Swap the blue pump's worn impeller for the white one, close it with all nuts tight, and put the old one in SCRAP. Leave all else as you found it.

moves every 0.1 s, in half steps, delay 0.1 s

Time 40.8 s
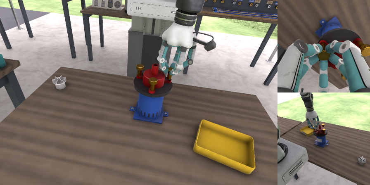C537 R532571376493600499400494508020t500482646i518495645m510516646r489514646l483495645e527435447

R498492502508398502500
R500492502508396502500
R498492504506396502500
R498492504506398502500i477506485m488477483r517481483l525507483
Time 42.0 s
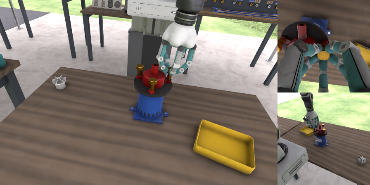C537 R532571376494600499571504429020t500481646i517494645m509515645r489514646l482494646e527435447

R498492504506398504500
R496496504506398504500
R496498502506398502500t500518489i476508485m488479485r515482485l525506484
R496500500506396502500
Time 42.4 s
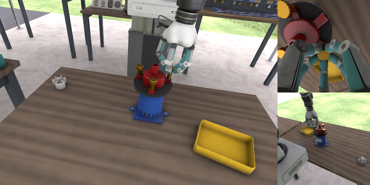C537 R533570376493600499599506489020t500481646i518493646m511514645r490514645l483495646e527435448

R496498502506400502500
R498498502504432502500
Ri476509484r513482486l524504484
hold
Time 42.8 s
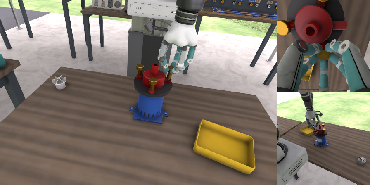C537 R533570376494600499588506547020t500481646i518493646m511514645r491514645l483495646e527435448

R498498502500500500500
hold
R496498502
hold
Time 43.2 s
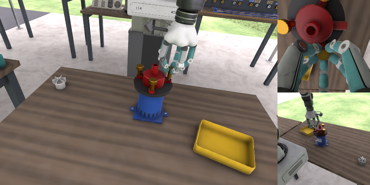C537 R532570376494600499588506547020t500481646i518493646m511514645r490514645l483495645e527435448

R498494502
R498488502i476510483l525503484
R498480502
R498476502
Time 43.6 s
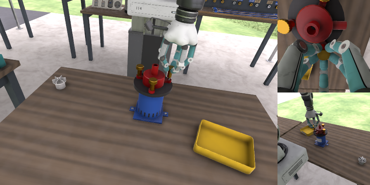C537 R532569376494600499588506547020t500481646i518494646m511514645r490514645l483495645e527435448

R498468502
R496454504
R480444511
R461440519
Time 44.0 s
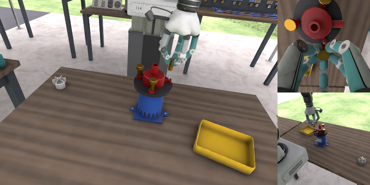C537 R531559377493600499588506547020t500481646i518494646m511514645r490514645l483494646e525431455

R433456533498518500500
R406480544498544498500
R390494548496572498500
R386496550496596498500t500519488m488479486r513482487l525502484
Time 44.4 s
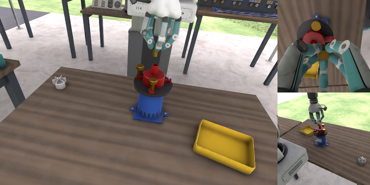C537 R512554385494600499598506517020t500481646i518494646m511514645r490514645l483494646e519426464

R386498554496610496500
R386500554496612496500
R388514552496612498500
R394532548498612498500
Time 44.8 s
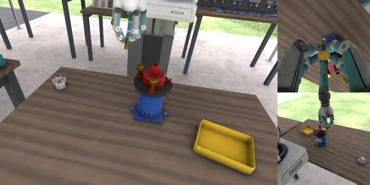C537 R491554395497600499585502448020t500481646i518494646m511514646r490514645l483494645e514425469

R411562539498612498500
R435592530500612498500
R463610517500610498500
R484614507500608498500
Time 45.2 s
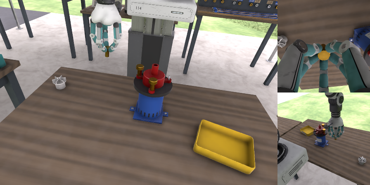C537 R473573403499600500507500400020t500481646i518494646m511514646r490514645l483494645e502431459

R496612504500592500500
R500608504500570500500
R502596502498542500500
R500582502i475510483m488478485
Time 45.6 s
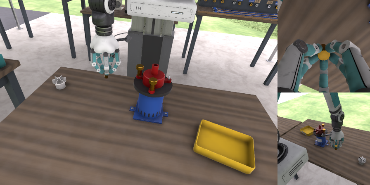C537 R473597403500600501454501411020t500481646i518494646m511514646r490514645l483494645e493443443

R500562502
R500546502
R500530502
R500516502
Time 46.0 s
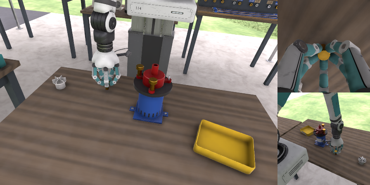C537 R473609403500600500454500411020t500481646i518494646m511514646r490514645l483494645e490451436

R500508502
R500506502
R500504502r512483487
hold
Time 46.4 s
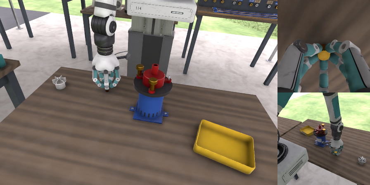C537 R473610403500600500454500411020t500481646i518494646m511514646r490514645l483494645e489452435

hold
Rt500513493i483507489m492485491r508488492l517502491
Rt500503498i496502498m498496498r502497498l504500498
Rt500499500i501500500m501500500r500501500l499500500
Rm501500500
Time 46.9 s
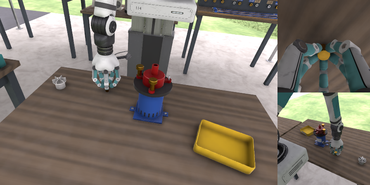C537 R473610403500600500454500411022t500480646i519494646m511515646r489514646l482494646e489452435

Rm501500500r500501500
Rt500499500i501500500m501500500l500499500
Rt500497500i502499500m502502500r498502500l498499500
Ri503499499m502502499r498502499l498498499
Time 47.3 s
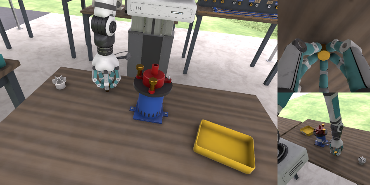C537 R473610403500600500454500411026t500478646i521493646m512516646r488516646l480493646e489452435

Rl498499499
Rt500500499i501500500m500501500r500501500
hold
Rt500500501m501501501r499501501l499500501
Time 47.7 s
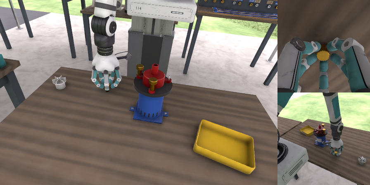C537 R473610403500600500454500411029t500477646i523493646m513518646r487518646l478492645e489452435

R500496502t500499501i501500500m501501500r499501501
R500492502r499502501l499500501
R500486502t500499500m501501500
R500478502l499500500
R500470502r499501500
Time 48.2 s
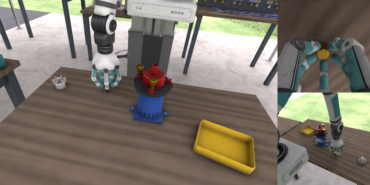C537 R473608403500600500454500411032t500476646i523493646m514519646r486519646l477492646e490450437

R500458502
R498446500
R500430502
R500414502500508500500
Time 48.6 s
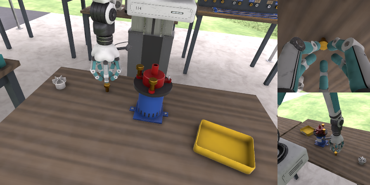C537 R473599403500600500454500411033t500475646i523493646m515519646r486520646l477492646e492445441

R500396500502528500500
R502388498504552500500
R508390492504574500500
R515398485504588500500
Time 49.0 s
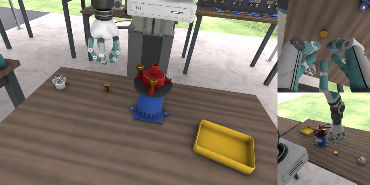C537 R474573402500600502425501434033t500475646i523493646m515519646r485520646l477492646e502431458

R529416471504590502500
R542436456506586502500
R552452448504582502500
R558470442504582502500
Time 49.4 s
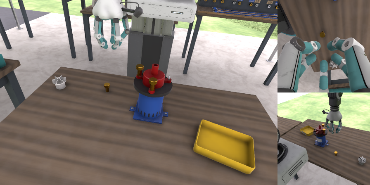C537 R483558393501600505400501493033t500475646i524493646m515519646r485520646l477492646e508428462

R562486440504584504500
R564494436504584504500
R566498435504584504500
R566498435504586506500
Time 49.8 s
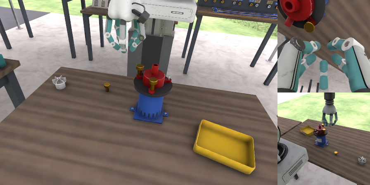C537 R495556381501600508411497546033t500475646i524493646m515519646r485520646l477492646e511430456

R566500435504588508500
R564500438504590508500
R560508442502584506500
R550524452502572506500
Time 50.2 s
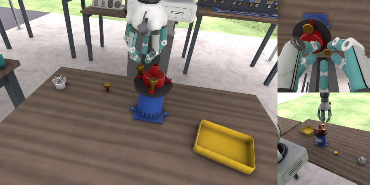C537 R511557365502599511465490593033t500475646i524493646m515519646r485520646l477492646e516438443

R537538465502552506500
R519544481500526502500
R506540496
R498532502
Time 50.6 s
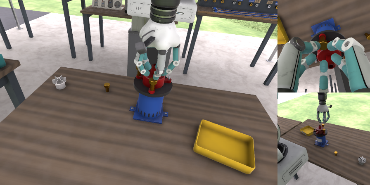C537 R516566359502599512489488599033t500475646i524493646m515519646r485520646l477492646e518444435

R498524502
R498520502
R498516502
R498512504
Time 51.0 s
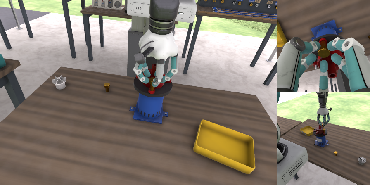C537 R516571359502599512489489599033t500475646i524493646m515519646r485520646l477492646e518447433

R498506504
R498502502
hold
hold
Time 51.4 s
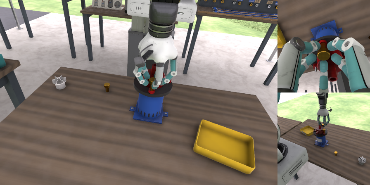C537 R516573359502599512488489599033t500475646i524493646m515519646r485520646l477492646e518447433

Rt500501500
Rt500504500i497501500m497497500r502497500l503501500
Rt500505500l504501500
Rt500505500i496501500m497497500r503496500
Rt500505500i496501500m497496500r503496500l504502500
Rt500499500i496501500r503496500l504502500
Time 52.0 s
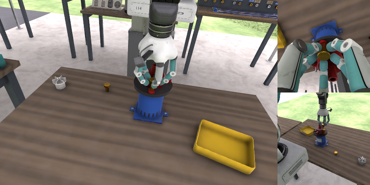C537 R516572359502599511488489599026t500480647i521493646m512517646r487517646l480493646e518447433

Ri496501500m501500500r500499500l504502500
Rt500508496i492503496m494492495r506492495l508503495
Rt500518491i481506488m487482487r513483487l520507487
Rt500524486i471510478m481474478r519475478l529510478
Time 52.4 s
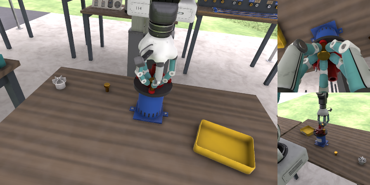C537 R516573359502599511488489599021t500482646i518494646m511515646r489515646l482494646e518447433

Ri471509478r518474477l529510478
R498496504500492500500i472509479m482474478r518474478
R498496504500480498500i473509480l528510479
R498496504500460494500
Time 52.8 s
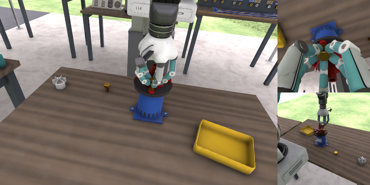C537 R516573359502599511482489598020t500482646i517494645m510515646r489515646l483494645e518447433

R498496504500442492500
R498496502500424492500
R500496502498408490500
R498496504497400486500
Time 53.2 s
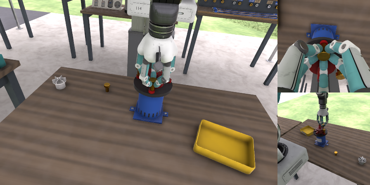C537 R516573359501599512440491580020t500483646i517495645m510515646r489515646l483494646e518447432

R498496504499398486500
R498496502500398488500t500523486i473509481m484474479l528512479
R500496504499398486500
R500496504499398486500
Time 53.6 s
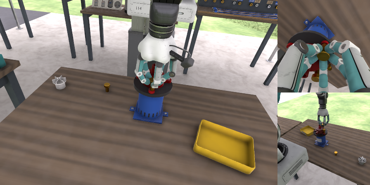C537 R516573359501599512400501506020t500482646i517494645m509515645r489514646l482493646e518447433

R498496504499398486500
R498496504499398486500t500523485i474509482m486475481r519476479l528514478
R500496504499398486500
R500496504499398486500
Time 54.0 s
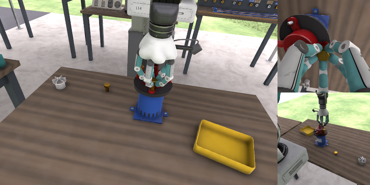C537 R516573359501599511419508442019t500482647i517494645m509514645r489514645l482493646e518447433

R500496504499398486500
R498496504499398486500t500524484i473510481r518477481
R498496504502398488500
R500496504502398488500
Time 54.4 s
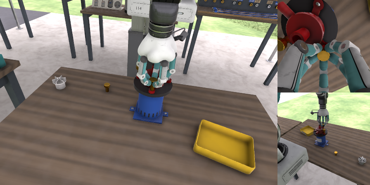C537 R516573359501599511492511401019t500481647i517493646m511514645r490514645l483494646e518447433

R500496504501398486500
R500496504501400486500t500525483i472511479m484477482r516477482l527514479
R500496504502400488500
R500496504500398488500r515477483l526513480
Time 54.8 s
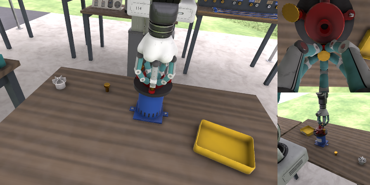C537 R516573359502599511556508417019t500482647i518493646m511514645r491514644l483494645e518447433

R498496504500398488500
R498494504502398488500
R500496504502398488500i471512478m483475480r514476483l526511482
R500496504502398488500
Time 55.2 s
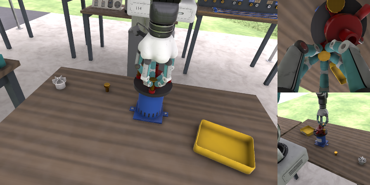C537 R516573359502599511599500489020t500482646i518493646m512514646r491515645l484495645e518447433

R498494504500398488500
R498496504500398488500m482475479r514475482l525511482
R500496504500398488500
R500496504500398488500
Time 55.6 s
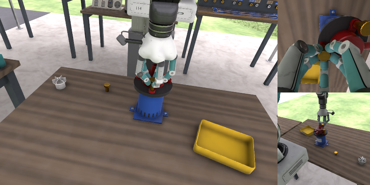C537 R516572359502599511578492561020t500483646i518494646m511515646r491515646l483495645e518447433

R500496504500398490500m482474478r514474481
R498496504500412490500
R498496504502450494500
R498496504502484498500
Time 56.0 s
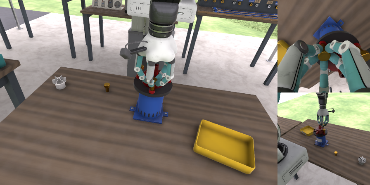C537 R516572359502599511531489594020t500483645i517494646m511515646r490515646l483495645e518447433

Rt500523485i472511479m483473477r516474479l526510482
hold
R500494504t500516491i481508488m488481487r511482488l518507490
R500492504t500504498i495502498m497495498r503495498l504502498
R498488504500504500500t500499500i500499500m500501500r499500500l500500499
R498478504498514502500l500500499
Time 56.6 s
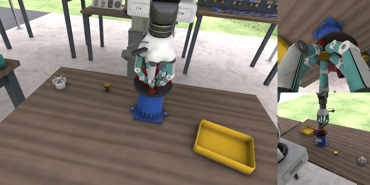C537 R516572359502599512528488595021t500482646i518494646m511516647r489516647l483495646e518447433

R498470504498534504500t500500499i500500499m500501499r500501499l500501499
R498480504500566508500i501501499m501501499r500501499l500501499
R498494502500592510500t500497500i503500500m503503500r498503500l497499500
R498500500500602510500t500496500i504499500l497498501
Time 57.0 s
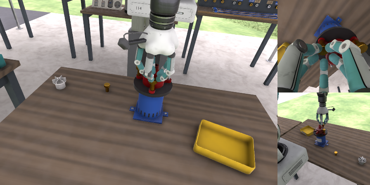C537 R516568360501599510553491584023t500481646i519494646m511517646r489517646l482495645e518445435

R498500502502604510500t500496501r498502501l497498502
R498500502502606510500l498499501
R500498502502606512500
R498496502502604512500t500499500i501500501l499500500
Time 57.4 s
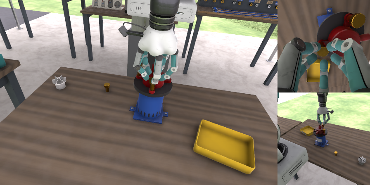C537 R516568359502599510598496522031t500477646i522493646m514519646r487519647l478493646e518445435

R498498502500604510500r499500500
R498498502500604510500
R498498504502604510500
R498498502502604512500
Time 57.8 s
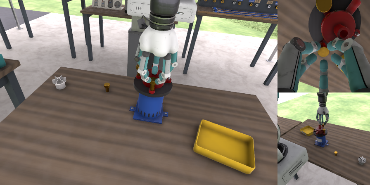C537 R516568359502599510584504446032t500476646i523493647m514519646r486519647l478493646e518445435

R498498502500604512500
R500498502500604510500
R498498504500606510500
R498498502502606510500
